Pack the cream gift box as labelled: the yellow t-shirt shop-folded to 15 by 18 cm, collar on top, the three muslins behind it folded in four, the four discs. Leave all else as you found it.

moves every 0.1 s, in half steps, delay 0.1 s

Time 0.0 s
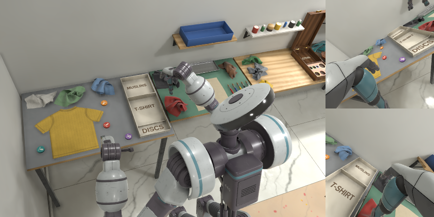C552 R541832559501600500463501593119t521486652i530630654m506630655e636843497 L463843438500600501537501407119t521513652i530370654m506370654e487840312

hold
L507500509500502500500t500497501i500503501m500504500
L518498523500504500500t500493501i500507501m500507500
L535498545500508500500t500490501i500510501m500510500
L547496564500512500500t500490500i500510500m500510500
L555498574500516500500t500490500i500509500m500511500
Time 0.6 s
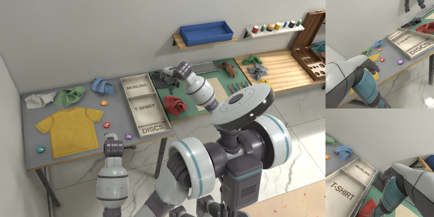C552 R541831559501600500463501593119t521486652i530630654m506630655e636843497 L469842445500600501533501406102t522503653i530382655m506380654e481840319

L557496576500516500500t500490500i500510500m500511500
L559496576500516498500t500489500i500510500m500511500e454508585
L559496576500516498500t500489500i500510500m500511500e461512591
L560496579500516498500t500495500i500503500m500501500e467516594
L561496577502516500500t500492500i500504500m500502500e475516596
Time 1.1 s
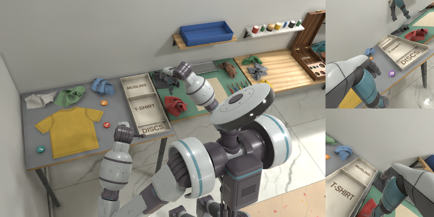C552 R541831559501600500463501593119t521486652i530630654m506630655e636843497 L483842465500600499519500402072t522488653i530396655m506396654e468841340

L559496576502516500500t500501500i500501500m500502500e485518599
L559496576500516498500t500498500i500504500m500505500e493520602
L558494578500516498500t500499500i500501500m500501500e500520604
L561496577502516498500t500486499i500508499m500503499e509522601
L559496576502516498500t500499500i500501500m500502500
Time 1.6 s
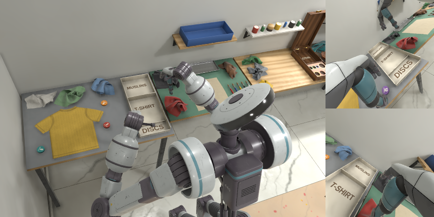C552 R541832559501600500463501593119t521486652i530630654m506630655e636843497 L500840486500600500504500400058t522479653i530402654m506399654e466846367

L559496576500516498500t500498500i500502500m500502500
L551496568500514500500t500505500i500498500
L540498553502510500500
L524498530502506500500
L511498511
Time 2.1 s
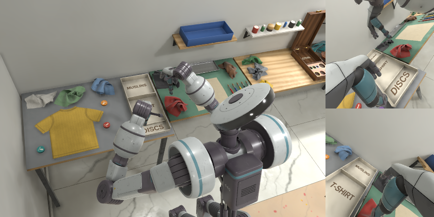C552 R541832559501600500463501593119t521486652i530630654m506630655e636843497 L510840499499600499495499400062t522483653i530401655m506400654e470848386

hold
hold
L500500500
Le508506501
Le530522506
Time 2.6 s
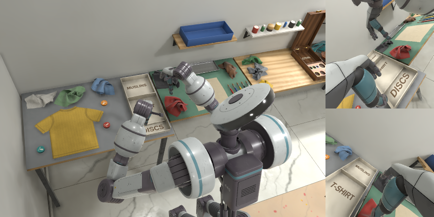C552 R541831559501600500463501593119t521486652i530630654m506630655e636843497 L510840499500600500495500400063t521483653i530401654m506400654e470849387

Le551538512
Le563544515
L500500500500500500500e565542517
Le567540521
Le568538523
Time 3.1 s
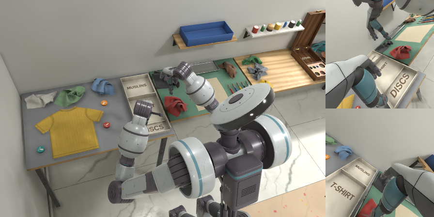C552 R541832559501600500463501593119t521486652i530630654m506630655e636843497 L510840499500600500495500400063t521483653i530401654m506400654e485859390

Le570534523
Le555524520
L502500500
hold
hold
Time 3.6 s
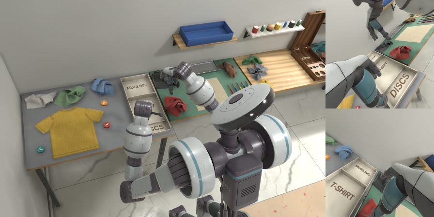C552 R541831559501600500463501593119t521486652i530630654m506630655e636843497 L510840499500600500495500400063t522483653i530401654m506400654e496864393

hold
hold
R500498500 L500498502
R500484502e487494489 L500484502e478478494
R500460502502500500500e476480478 L498464502502500500500e457446487
R498438502e470462472 L496442502e445422482
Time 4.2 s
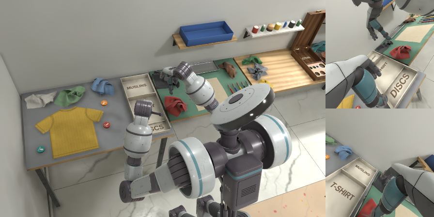C552 R541829559501600500463501593119t521486652i530630654m506630655e633842496 L510838500500600500495500400063t522483653i530401654m506400654e491859393

R498436498502500500500e472454470 L498440500502500500500e449414482
R500442498e474454468 L502444500e453414481
R502458500e481458464 L502456498e460420473
Re487464457 L500478498498500498500e471426464
R500508498498500498500e489484459 L500502496e477448464
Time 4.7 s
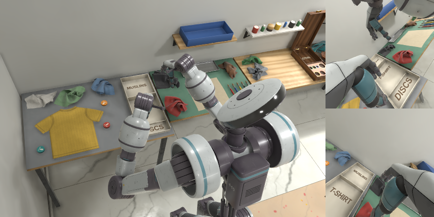C552 R541814560500600501462499593119t521486652i530630654m506630655e628830488 L510823500499600501495501400063t522483653i530401654m506400654e480838388

R500516496e492500475 L500510496498500498500e486476477
hold
hold
hold
hold
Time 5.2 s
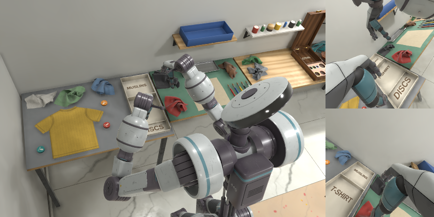C552 R541817559501600500462500593119t521486652i530630654m506630655e627830484 L510825499500600500495500400063t522483653i530401654m506400654e478835385

B500501501
B502504503
B504509505
B507515508
B509520511
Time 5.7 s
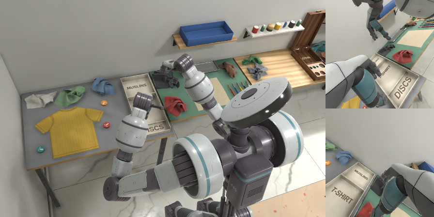C552 R538816559501600500462500592119t521486652i530630654m506630655e622830485 L507824498500600500496500400063t522483653i530401654m506400654e475835383

B510524514
B512528517
B513531519
B515534520
B516537521
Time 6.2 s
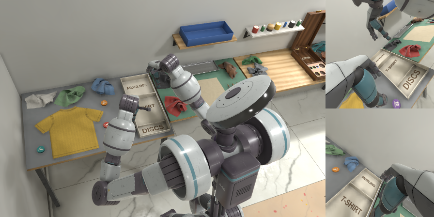C552 R513816555501600500457500590119t521486652i530630654m506630655e600830486 L486825493500600500501500400063t522483653i530401654m506400654e459835376

B517539523
B517541524
B517541524
B517541524
L500500500 B517540524
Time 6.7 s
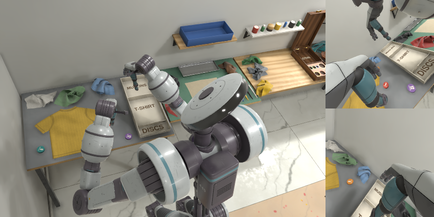C552 R477817547501600500449500586119t521486652i530630654m506630655e570830485 L455825483500600500509500400063t522483653i530401654m506400654e438835364

B516539523
B516537522
B515534520
B513530518
B511526516
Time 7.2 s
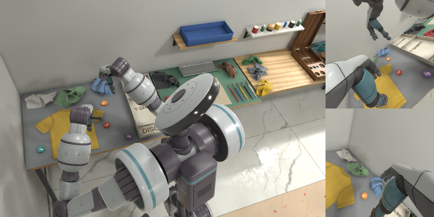C552 R444817537501600500443500582119t521486652i530630654m506630655e542830483 L427825472500600500517500401063t522483653i530401654m506400654e420835352

B510523513
B508518511
B506513508
B504508505
hold
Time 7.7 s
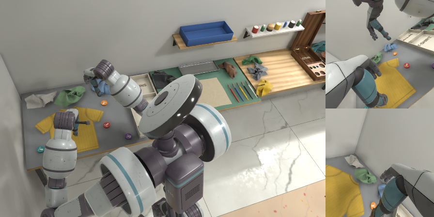C552 R427817531501600500440500580119t521486652i530630654m506630655e529830481 L412825465500600500521500402063t522483653i530401654m506400654e412835346

hold
hold
R502500500
hold
hold
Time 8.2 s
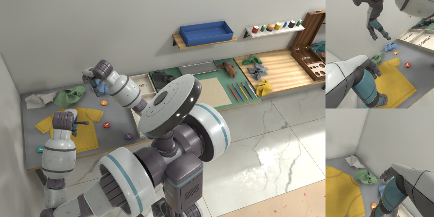C552 R428817531501600500440500580119t521486652i530630654m506630655e529830481 L413825465500600500521500402063t522483653i530401654m506400654e412835346

hold
hold
Lt500499500
R500506500500496500500t500503501i500497501m500496500e511498509 L502506500500508500500t500496500i500504500m500504500
R500514500500490500500t500507501i500493501m500493500e527498518 L504512502500516500500t500492500i500507500m500507500
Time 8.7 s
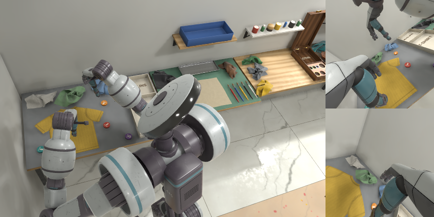C552 R428817531501600500439500580119t521486652i530630654m506630654e530830481 L413825465500600500521500402062t522483653i530401654m506401654e412835346

R502522500500484500500t500510501i500490501m500490500e542494529 L508520503500524500500t500490500i500510500m500510500
R504528500500478500500t500511500i500490500m500490500e552492534 L512524503500532500500t500489500i500511500m500510500
R504530502500476502500t500510500i500491500m500489500e548496526 L512526503500536500500t500499500i500502500m500501500
R504532502498476502500t500510500i500490500m500489500 L512528503500538498500t501490498i500507499m500503499
R502532500498476502500t500510500i500490500m500489500 L512528505500536498500t500501500i500502500m500502500
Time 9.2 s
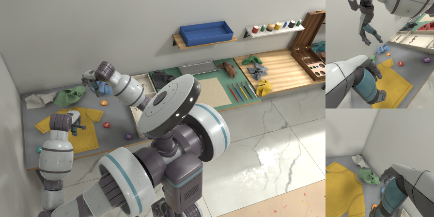C552 R428823531501600501427500569092t522502653i530614655m506614654e540829487 L415830466499600500496500400041t522472653i530412655m506411654e410833343

R502532498500476500500t500511500i500490500m500489500 L510528505500536498500t500498500i500503500m500504500
R504534500500476500500t500511500i500490500m500489500 L512526503500536498500t499500500i500501500m500500501
R504534500500476500500t500511500i500489500m500489500 L512526503500538498500t501487497i500509498m500503499
R504532500500476502500t500510500i500489500m500490500 L512526505500538500500t500500501i501500500m500502500
R502532500500478502500t500509500i500489500m500490500 L512528505500536500500t500498500i500501500
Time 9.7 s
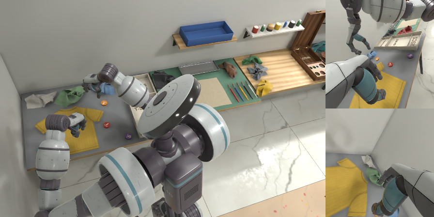C552 R429831531501600501414500552058t521519653i530597655m506597655e547831488 L418837467500600500464500407025t522463651i530420653m506415654e407831343

R504532502498478502500t500509500i500493500m500489500 L512528505500536500500t500492499i500505499m500504499
R504532500498476500500t500509500i500494500m500495500 L512528503500536498500t499503501i500498501m500500501
R504532500500476500500t500503500i500495500m500496500 L512526505500536498500
R502532500500476500500t500503500 L512526505500536498500
R502532500500476502500i500497499 L512526505500536500500t500503500m500499500
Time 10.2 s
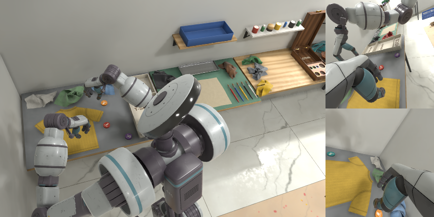C552 R430839531501600501406500533035t522530653i530585655m506585655e551831489 L421844468500600500437500423030t521467653i530417655m506416655e405829346

R504532502500476502500t500506499i500495499m500497499 L512526503500536500500
R504532500500476500500t500500499i501500500m500499500 L512528503500536500500
R504532500500478500500t499500500i500502500 L512528503500538500500
R502532500500478500500t500499500m500501500 L512528505500538500500e502500532
R504532500498476500500t500500501m500501500 L512526505498536498500
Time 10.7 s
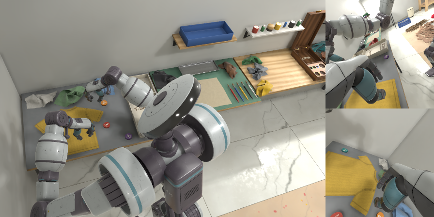C552 R430847531500600501401500513031t521532653i530584654m506584654e555830490 L424851469499600501415500447032t521469653i530416655m506416655e403828353

R502530502498476500500 L512528505498536498500
R504532500500476500500 L512526505500536500500
R502534498500476500500 L512526505500536500500
R504532500500476500500 L512526503500536500500
R502530502500478502500 L510526503500536500500
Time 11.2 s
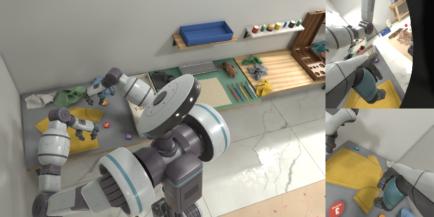C552 R431856531500600500401500490032t521532654i530584654m506584654e555829492 L427858470500600500402500480032t521469653i530416655m506416655e403828361

R502532500500478500500 L512528503500536500500
R502534498500476500500 L514526505498538500500
R502532500500476500500 L512526505498538500500e489484537
R504532500498476500500 L512528505500536500500e479474535
R504532500498476500500 L512528505500536500500e482474533
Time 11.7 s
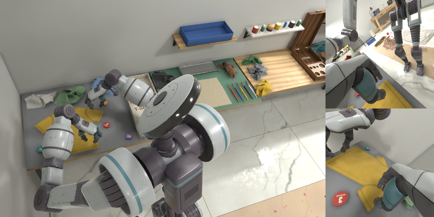C552 R432864531500600500404500472032t521532654i530584654m506584654e554828493 L430865471500600500400500509032t521469653i530416655m506416655e402825369

R502530500500476500500 L512526505500536500500e485474535
R502532500500478500500 L512524503500536500500e483472535
R502526500500482500500 L510520503500530500500e482472529
R502518500500486500500 L506516502500522500500e486478523
R500510500
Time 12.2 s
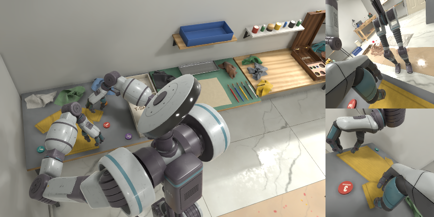C552 R433871531500600500411500454032t521532654i530584654m506584654e551826494 L433871472500600500407500537032t521469653i530416655m506416655e398818377

hold
R500498500500500500500
hold
hold
R500512500 L500510498
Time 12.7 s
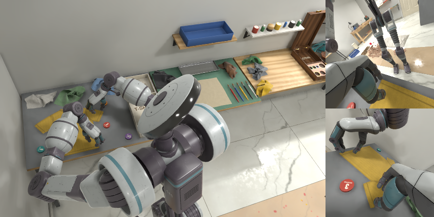C552 R433871531500600500412500452032t521532654i530584654m506584654e551826494 L433872472500600500408500540032t521469653i530416655m506416655e398818377

R502522498 L500522498
R502528498 L498528496
R502524500 L498524498
R500514500 L498514498
hold
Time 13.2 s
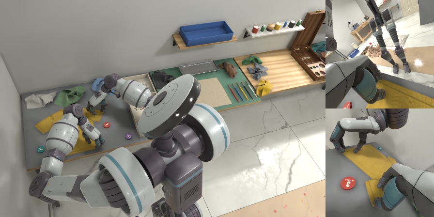C552 R433877531500600500412500452032t521532654i530584654m506584654e551827493 L433877471500600500408500540032t521469653i530416655m506416655e399819377

R500500500 L500500500
hold
hold
R500502500 L500502500
R500504500 L500504500
hold
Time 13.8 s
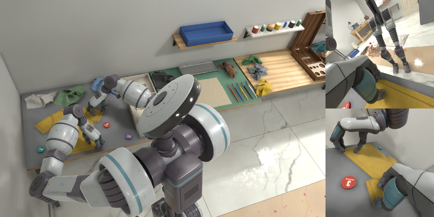C552 R433877531500600500412500452032t521532654i530584654m506584654e551828493 L433877471500600500408500540032t521469653i530416655m506416655e399819377

hold
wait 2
R500502500 L500504500i500499500
hold
R500504500 L500504500
hold
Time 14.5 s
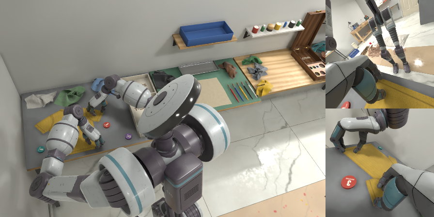C552 R433878531500600500412500452032t521532654i530584654m506584654e551828492 L433877471500600500408500540032t521469653i530416655m506416655e399819377

hold
Lt501499501
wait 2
R500502502
Li500499500
R500502500
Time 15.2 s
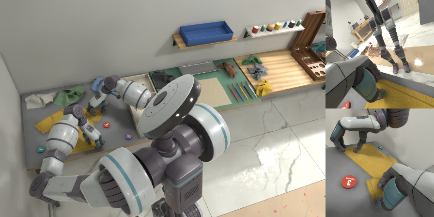C552 R433878531500600500412500452032t521532654i530584654m506584654e550828492 L433877471500600500408500540032t521468653i530416654m506416655e399819377

Lt501500500
Lt501500499
Li499499500
hold
Rt500500499
R498502502 Li500499500
R498504502
R500504500
Ri500501500
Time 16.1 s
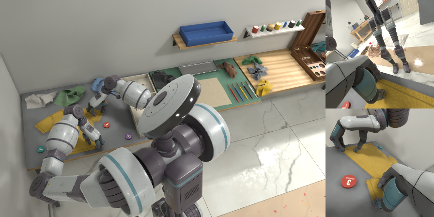C552 R433879531500600500412500452032t521532653i530584654m506584654e550828492 L433877471500600500408500540032t522468653i529416654m506416655e399819377

Rt500503500i500499500m500499500 Li501499501
Rt501507499i500496499m500498499
hold
Rm500498500
Rt500501500i500499500 Li500499500
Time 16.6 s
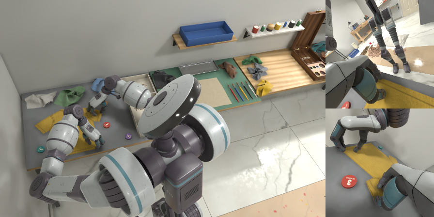C552 R433879531500600500412500452023t522538652i530581653m506582654e551828492 L433877471500600500408500540032t522468653i530416655m506416655e399819377

Rt500498501i500500501 Lt500500501
Ri500501501
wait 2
Rt500501500i500499500m500498500 Lt500497500i500501500m500502500
Rt501510497i500493498m500495499 Lt500494500i500505500m500506500
Rt502521494i500486496m500492498 Lt500493500
Rt502526491i500482495m500491497 Lt500494500i500505500m500506500
Rt502519493i500487496m500492498 Lt500494500i500505500m500506500
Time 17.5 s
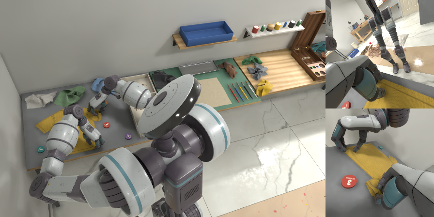C552 R433879531500600500412500452000t523552648i530571652m506574652e551828492 L433877471500600500408500540021t521462654i530421655m506422655e399819377

Rt501515494i500488496m500494498 Lt500494499i500505500m500506500
Rt502515494i499487495m500496499 Lt500493499i500505500m500506499
Rt502515494i499486495m500496499 Lt500494500i500505500m500506500
Rt502516494i499485495 Li500505500m500505500
Ri500484494m500496499 Lt501495500i500505500m500505500
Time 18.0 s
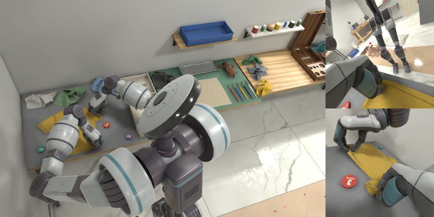C552 R433879531500600500412500452000t522554649i530572653m506568651e551828492 L433877471500600500408500540006t521455654i530428655m506430655e399819377

Rt502517493i500483494m500496499 Lt501493500i500506500m500506500
Rt502518493m501495499 Li500506500m500506500
Ri499482493 Lt500493499i500506499m500506499
Rt502519492 Li500507499m500504499
Ri498481493m500495498 Lt502485495i499510497m500504498
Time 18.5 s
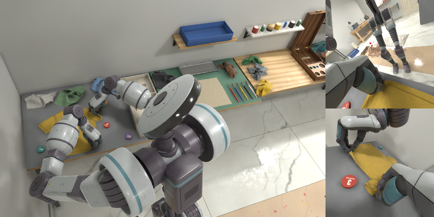C552 R433879531500600500412500452000t523555650i531571654m507567652e551828492 L433877471500600500408500540000t521452655i530434656m506438655e399819377

Rm500494498 Lt503473490i499517493m501508496
Rt502520491 Lt505463484i498523489m501511494
Ri499481492m500494498
Rt503521491 Li498518491
Ri499480492 Li497516492
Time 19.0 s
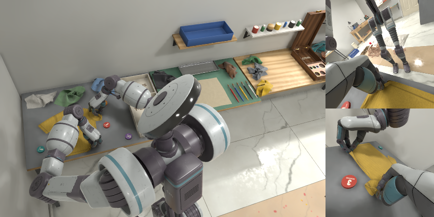C552 R433879531500600500412500452000t522554650i529571654m506566652e551828492 L433877471500600500408500540000t521448654i531440654m505437655e399819377

Lt505467485
Rt503522490i500480492m501494497 Li500520491
Li502520491
hold
L500504500
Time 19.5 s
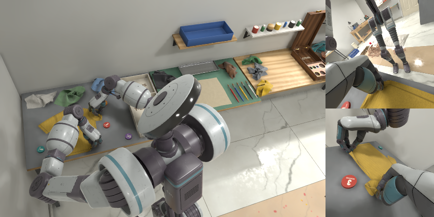C552 R433879531500600500412500452000t522554650i530571654m506566652e550828492 L433877471500600500408500540000t520448654i530439654m505437655e399819377

hold
R500498500 L502500500
R502492500 L502496500
R504484502 L504488502
R508476505 L506482502
R510478505 L512484503
R514486505 L514490503
